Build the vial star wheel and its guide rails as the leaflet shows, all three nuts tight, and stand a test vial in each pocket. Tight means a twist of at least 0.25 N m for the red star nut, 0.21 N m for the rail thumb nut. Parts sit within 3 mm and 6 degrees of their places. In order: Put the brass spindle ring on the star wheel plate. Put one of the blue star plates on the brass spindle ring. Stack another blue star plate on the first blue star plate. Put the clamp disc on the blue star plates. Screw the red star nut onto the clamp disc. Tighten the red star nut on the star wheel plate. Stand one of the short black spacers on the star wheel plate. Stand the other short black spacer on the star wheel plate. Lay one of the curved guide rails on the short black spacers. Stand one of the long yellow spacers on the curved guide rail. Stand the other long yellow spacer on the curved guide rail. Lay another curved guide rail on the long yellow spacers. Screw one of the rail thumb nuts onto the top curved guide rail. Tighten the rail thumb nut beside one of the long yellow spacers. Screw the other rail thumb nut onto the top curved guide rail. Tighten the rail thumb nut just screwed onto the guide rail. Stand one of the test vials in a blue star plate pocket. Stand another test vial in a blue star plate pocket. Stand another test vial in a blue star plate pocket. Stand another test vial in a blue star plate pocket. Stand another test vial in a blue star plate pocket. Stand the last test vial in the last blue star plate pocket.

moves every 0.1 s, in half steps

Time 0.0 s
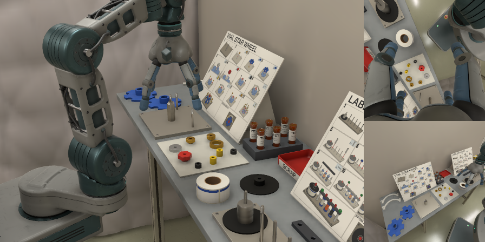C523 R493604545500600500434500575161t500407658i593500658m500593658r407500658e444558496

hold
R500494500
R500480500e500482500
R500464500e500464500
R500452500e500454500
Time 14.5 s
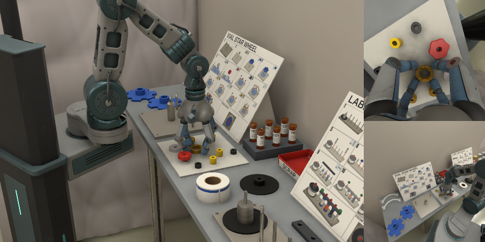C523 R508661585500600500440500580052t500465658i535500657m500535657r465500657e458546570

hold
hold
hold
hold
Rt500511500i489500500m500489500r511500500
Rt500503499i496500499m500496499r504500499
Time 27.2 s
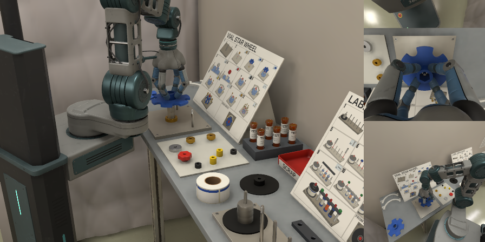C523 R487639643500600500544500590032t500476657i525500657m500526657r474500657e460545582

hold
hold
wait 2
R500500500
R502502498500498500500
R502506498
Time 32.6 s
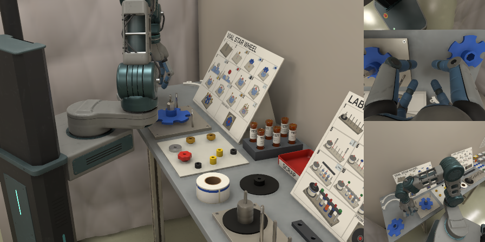C523 R472642681500600499544501590056t500463658i537500658m500537657r463500657e467548616

R442532612e488530604
R442532612e484536602
R440532608502502500500e478540605
R445532598
R459526572
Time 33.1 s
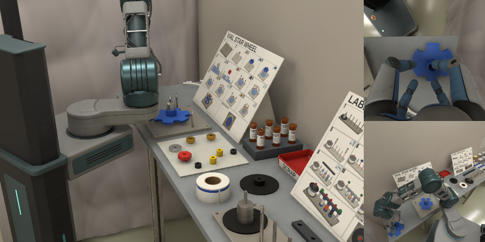C523 R456652711500600499545501589056t500463658i537500658m500537657r463500657e462557644

R476520542
R490514517
R498510504
hold
hold
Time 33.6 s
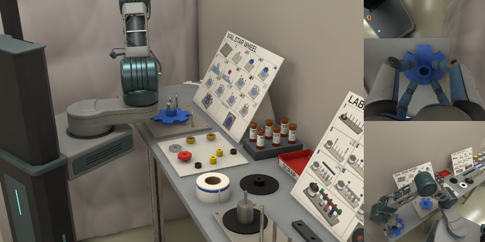C523 R454654715500600500545500589056t500463658i537500658m500537657r463500657e461560650

hold
R500502500
R500506498
R500508496
R500510496
R500510498
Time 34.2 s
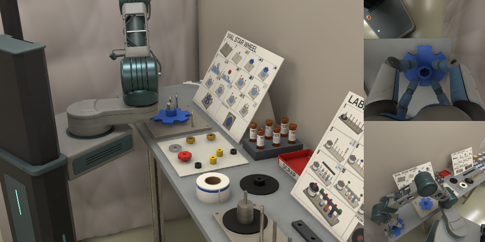C523 R454656714500600500545500589056t500463658i537500658m500537657r463500657e461560650

R500512500
R500512500
R500512500
R500512500
R500510500
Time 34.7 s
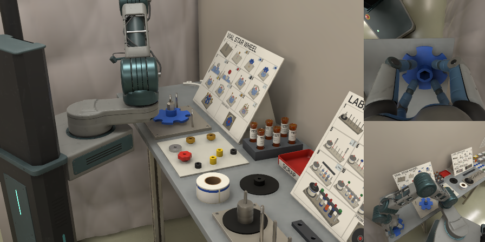C523 R454659714500600500545500589056t500463658i537500658m500537657r463500657e461561651

R500506500
hold
hold
Rt500502500i499500500
Rt500513500i488500500m500489501r511500501
hold
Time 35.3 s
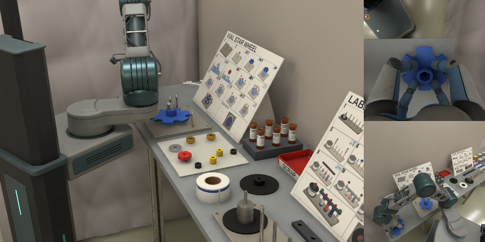C523 R454660714500600500545500589045t500470658i532500658m500533658r467500658e461561651

Rt500506499i489500500m500488500r511500500
Rt500504500
Rt500505498i496500498m500495498r505500498
Rt500510497i489500495m500488495r512500495
Rt500513494i482500491m500481491r519500491
Rt500511495i484500493m500483492r517500492
R500492500i485500493r515500493
R502480500m500484493r515500493
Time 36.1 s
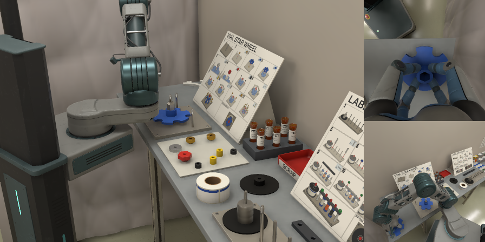C523 R454659714500600500545500589032t500476657i526500657m500527658r474500657e461561651

R510466479m500483492r516500493
R525458447t500511495i484500493m500482492r517500492
R541450420
R547448407
R549448403i484501492r517501492
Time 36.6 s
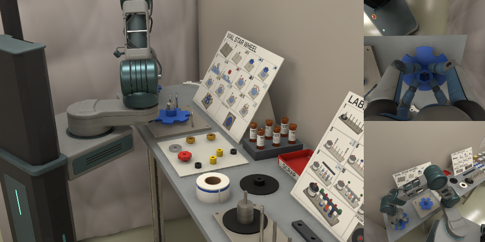C523 R460650703500600501545499589032t500476657i525500657m500527658r474500657e464553634

R551446401i483501492m500482491r517501492
R553446399i483501492r517501492
R551448399
R551452399498498500500t500512495i483501492m500481491r518501492
R550454397i482501492r519501491
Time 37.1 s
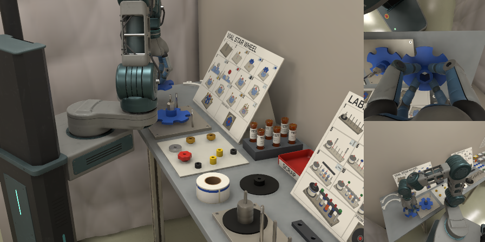C523 R474635674500600501545499590032t500476657i525500657m500527657r474500657e466546606

R550462395i482501492m500480491r519501491
R550472391t500512494i482501492r519501491
R546488393i482501492r519501491
R539502402i483501492m500481491r519501491
R527520429t500513495i482501492m500480491r519501491
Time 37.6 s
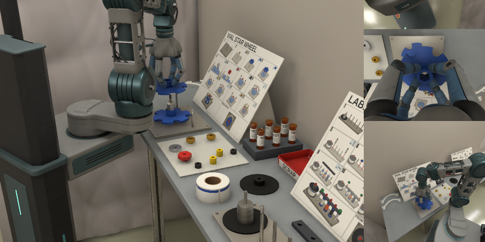C523 R485630650500600501544499590032t500476657i525500657m500527657r474500657e461545582

R513538465t500514494i480501491m500478490r521501490
R503544492i480502490m500478489r521502489
R500536500i480502490r521502489
R500520500i480502491r521502490
R500508500i481502491m500479490r520502491
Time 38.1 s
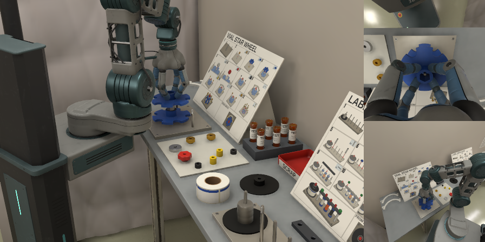C523 R487639643500600500544500590032t500476657i525500657m500527657r474500657e461544582

R500502502i481502491r520502491
Ri481502491r520502491
R500500500i481502491r520502490
Ri481502491r520502490
Ri481502491r520502490
Ri481502491r520502491
R500502500i481502491r520502491
R498504500i481502491r520502491
